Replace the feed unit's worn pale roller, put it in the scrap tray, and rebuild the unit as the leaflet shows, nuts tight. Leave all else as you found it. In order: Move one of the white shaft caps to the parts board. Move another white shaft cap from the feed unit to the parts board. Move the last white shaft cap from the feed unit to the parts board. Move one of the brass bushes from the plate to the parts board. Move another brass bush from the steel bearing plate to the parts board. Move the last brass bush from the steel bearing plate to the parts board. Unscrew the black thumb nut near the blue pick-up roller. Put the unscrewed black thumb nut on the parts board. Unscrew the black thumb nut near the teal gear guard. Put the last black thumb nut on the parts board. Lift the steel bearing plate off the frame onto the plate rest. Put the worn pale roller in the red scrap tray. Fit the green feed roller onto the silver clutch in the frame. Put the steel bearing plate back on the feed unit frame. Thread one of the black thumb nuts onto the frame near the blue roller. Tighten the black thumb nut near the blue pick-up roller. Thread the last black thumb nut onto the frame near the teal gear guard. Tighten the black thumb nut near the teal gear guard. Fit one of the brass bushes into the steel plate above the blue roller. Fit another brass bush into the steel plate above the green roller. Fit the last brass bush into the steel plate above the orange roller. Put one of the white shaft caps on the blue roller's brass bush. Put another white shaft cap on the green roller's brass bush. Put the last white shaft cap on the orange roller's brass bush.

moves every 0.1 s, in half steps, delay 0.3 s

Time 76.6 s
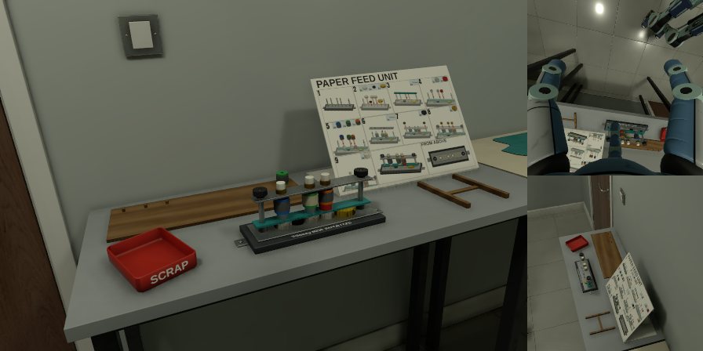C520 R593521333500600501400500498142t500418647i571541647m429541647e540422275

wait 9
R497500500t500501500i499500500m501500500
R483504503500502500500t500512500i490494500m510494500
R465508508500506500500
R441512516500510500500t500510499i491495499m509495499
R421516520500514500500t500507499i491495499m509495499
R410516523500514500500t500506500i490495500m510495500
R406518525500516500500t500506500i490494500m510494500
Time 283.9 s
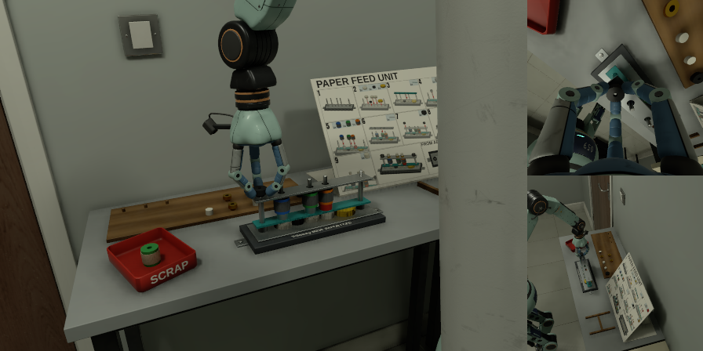C520 R493560413500600500585500552021t500481646i516510646m484510646e535433373

R500500500500610500500
R497500500500568500500
R499500501500524500500
hold
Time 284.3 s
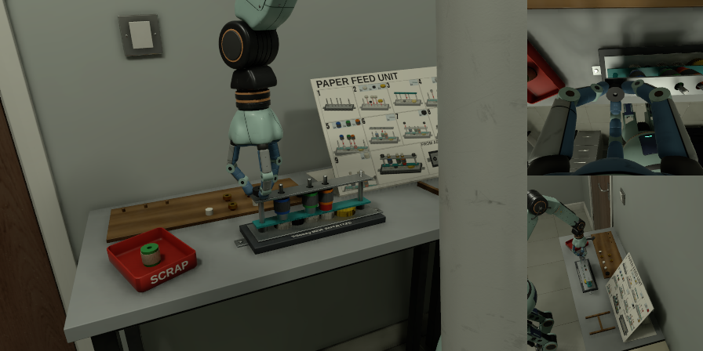C520 R493560413500600500595500467021t500481647i517509646m485510646e535433373

hold
R500500500500496500500t500510495i489492494m510491494
R500500500500492500500t500504498i496497498m503497498
R499498501500484500500t500499500i501500500m499501500
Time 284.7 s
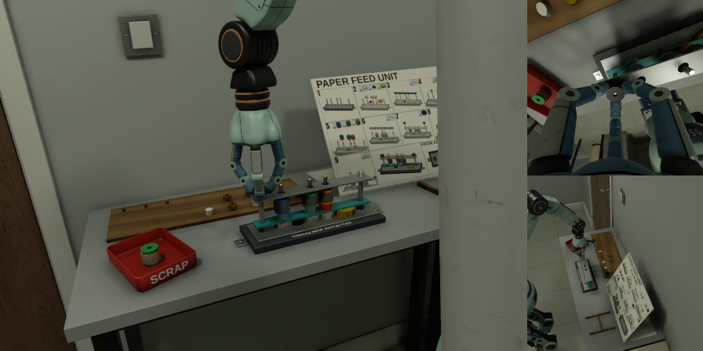C520 R493560413500600500586500449021t500481647i517509646m485510646e535433373

R499498501500468500500t500497500i503501500m497502500
R500498500500434500500t500496500i504501500m497502500
R500500500499402499500
R500500500499388499500t500497500
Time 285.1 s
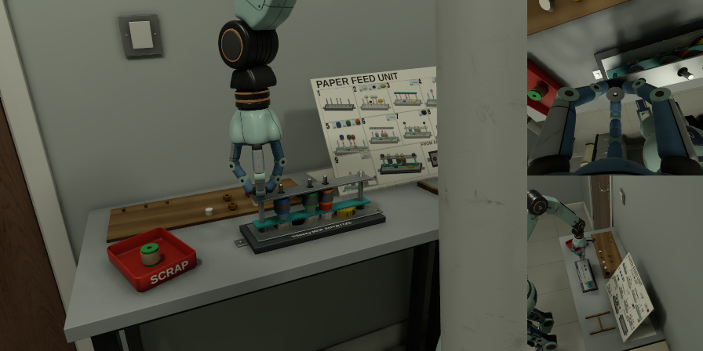C520 R493560414500600500590500457025t500480647i518511647m483511646e535433373

R500500500500386500500i501501500m499500500
R500500500500384500500m498500500
R500500500500384500500
R500500500500384500500
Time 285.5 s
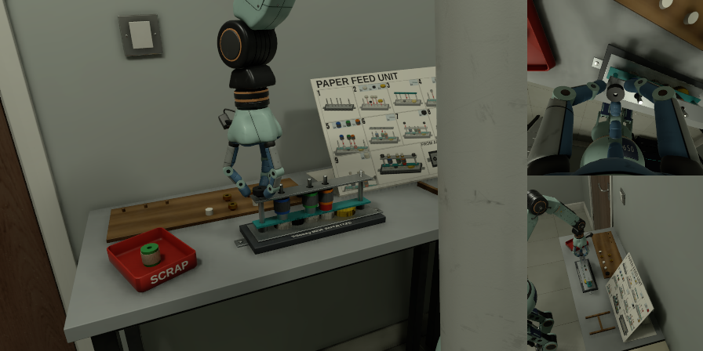C520 R493560414500600500596500528032t500476647i521512646m480512646e535433373

R500500500500384500500
R500500500499384499500
R500500500499384499500
R500500500500384500500
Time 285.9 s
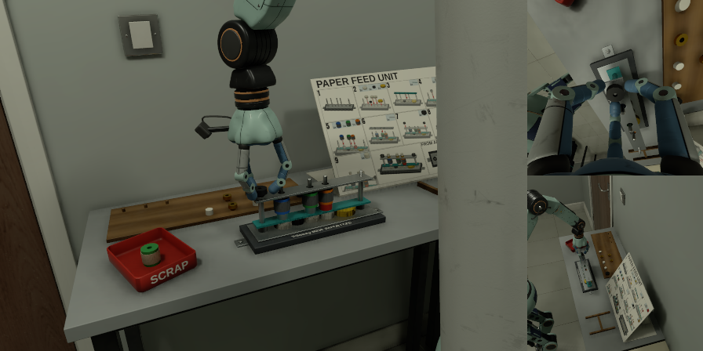C520 R493560414500600501540500592033t500475647i521512646m479512646e535433373

R500500500500384500500
R500500500499384499500
R500500500499384499500
R500500500500384500500
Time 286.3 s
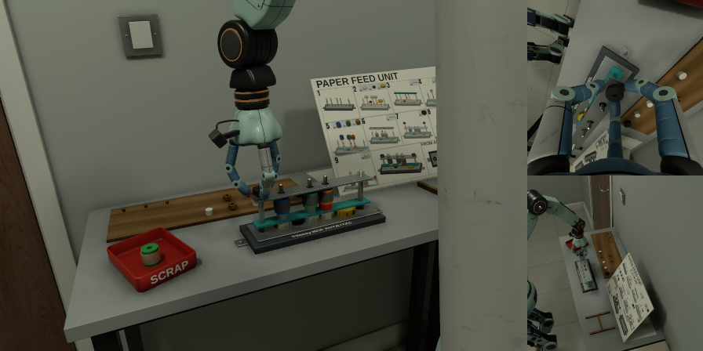C520 R493560414500600501455499589033t500475647i521512646m479512646e535433373

R500500500500382500500
R500500500499384499500
R500500500499384499500
R500500500500384500500
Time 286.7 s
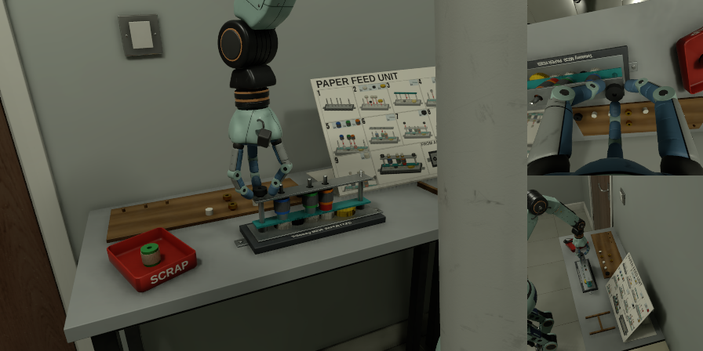C520 R493560414500600500403500523033t500475647i521512646m479512646e535433373

R500500500500384500500
R500500500500384500500
R500500500500384500500
R500500500500382500500
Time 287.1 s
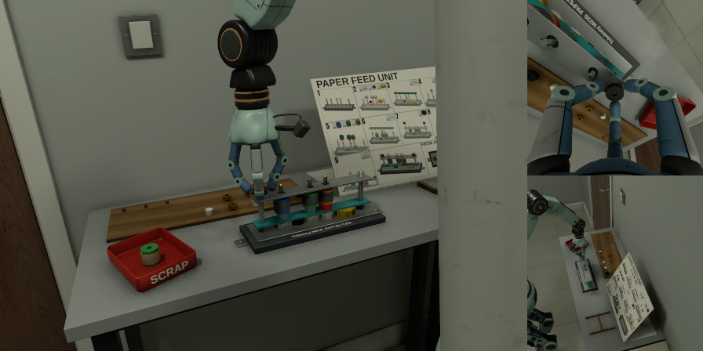C520 R493560414500600500420500440033t500475647i521512646m479512646e535433373

R500500500500384500500
R500502500500384500500
R500502500500392500500
R500502500500434500500
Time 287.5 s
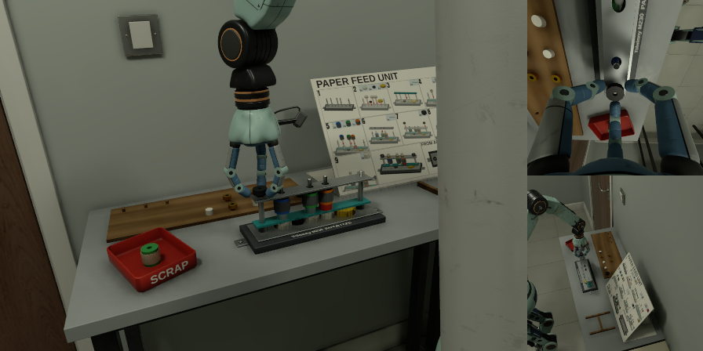C520 R493560414500600500496500400033t500475647i521512646m479512646e535433373

R500502500500478500500
hold
R500500500500500500500
Rt500505500i496498500m503498501
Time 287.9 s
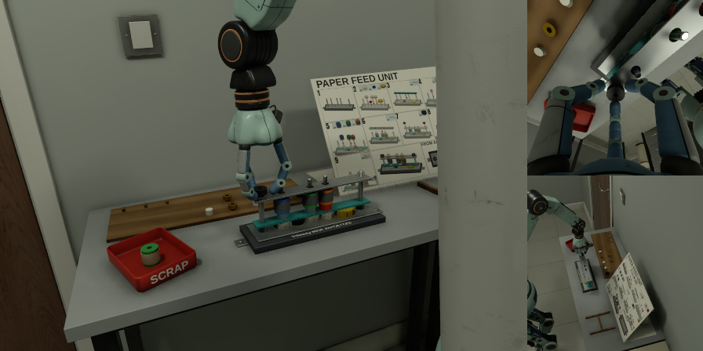C520 R493560414500600500555500416033t500475647i521512646m479512646e535433373

R500498500500504500500
R500498497500506500500t500505500i496498500m504498500
R500500497500508500500t500505500i496498500m505497500
R500500500500518500500t500501500i499500500m505497500
R500500500500556500500m505497500
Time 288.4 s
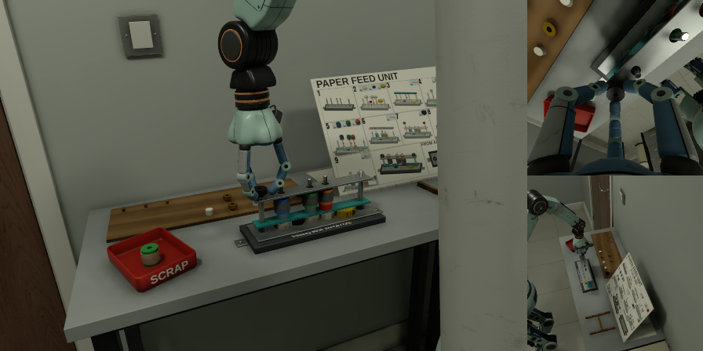C520 R493560414500600500554500416027t500479647i519511647m481511647e535433373

R500500500500596500500t500505498i494497498m504498498
R500500500500614500500t500511495i488493494m509494494
R500502500500616500500t500515493i482490491m514490491
R500500500500618500500t500516493i482490491m515490491
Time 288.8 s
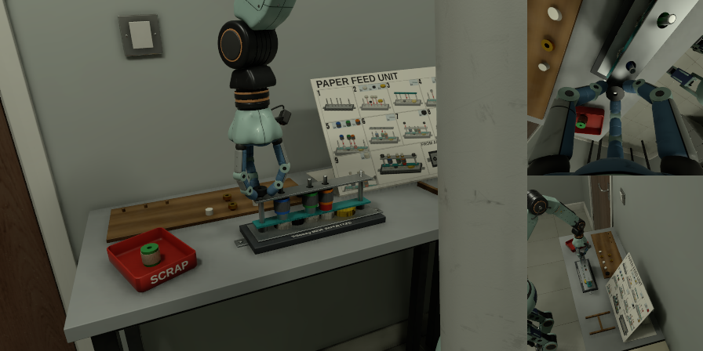C520 R493560413500600500525500403025t500479647i519511647m484510648e535433373

R501500499500616500500
R501500499500618500500i484491491m515490491
R501500499500618500500t500514493
R501500499500618500500
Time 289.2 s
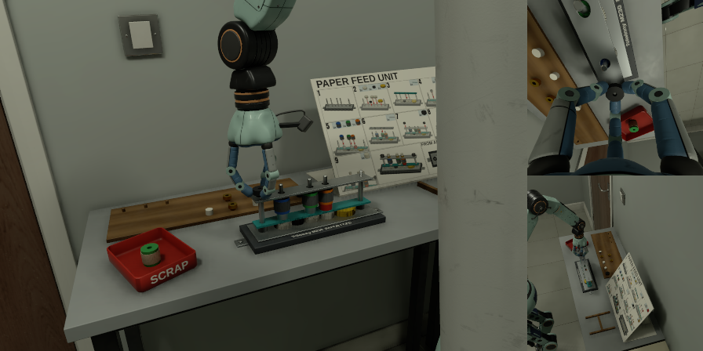C520 R493560414500600500442500419021t500481647i517510647m485509646e535433373

R500500497500616500500
R499500499500618500500t500514494i486489492
R499500499500618500500
R500500497500616500500
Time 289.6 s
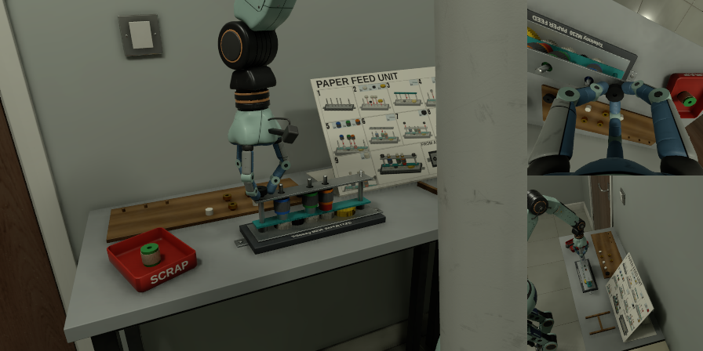C520 R493560414500600500400500494021t500481646i516510646m484509646e535433373

R500500497500618500500
R500500497501618501500
R499500499501616501500
R499500499500616500500
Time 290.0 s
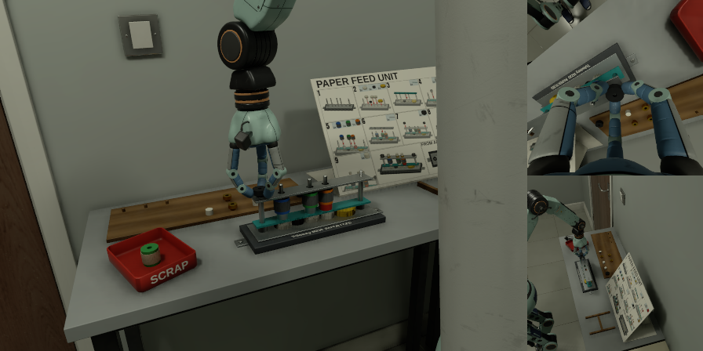C520 R493560414500600500432500573021t500481647i516510646m484509647e535433373

R499500499500618500500
R499500499501618501500
R499500499501618501500
R499500499500618500500
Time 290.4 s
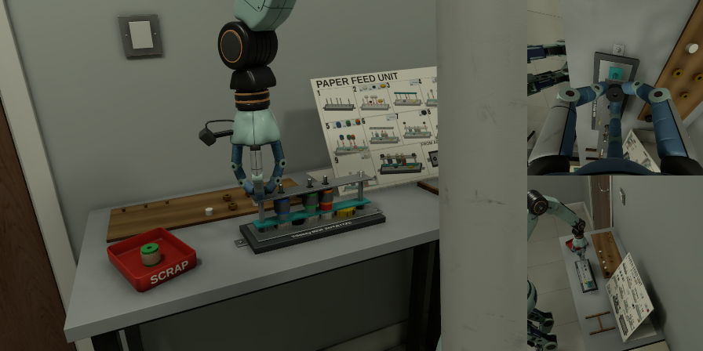C520 R493560414500600500513500599021t500481647i516510646m484509647e535433373

R499500499500618500500
R499500499501618501500
R497500500501616501500i485488491m515488490
R497500500500618500500
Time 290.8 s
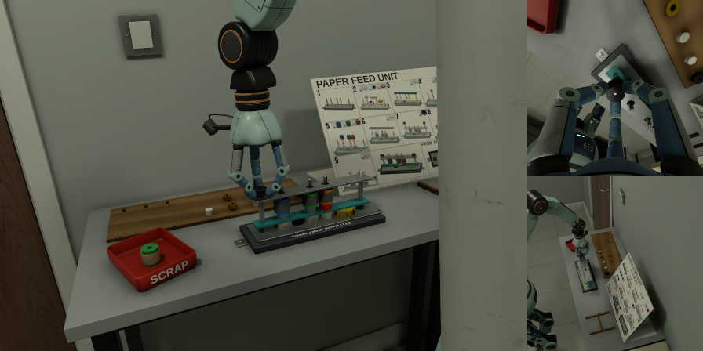C520 R493560413500600500585500552021t500481646i517510647m485510646e535433373

R497500500500608500500
R497500500500568500500
hold
R500500500500504500500
